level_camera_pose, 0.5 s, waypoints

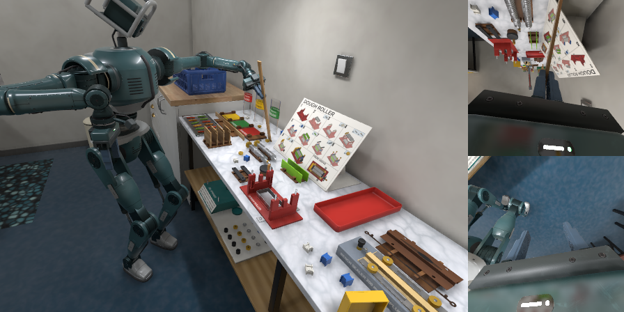R -378 418 714, 1 100 1, 12 1 -99, 66. L 162 333 1270, 47 53 -70, 88 -26 40, 5. Base. Camera 597, 2 48 88, 100 -4 0
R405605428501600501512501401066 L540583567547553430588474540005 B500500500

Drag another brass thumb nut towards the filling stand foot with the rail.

L540573567549553431587475543000
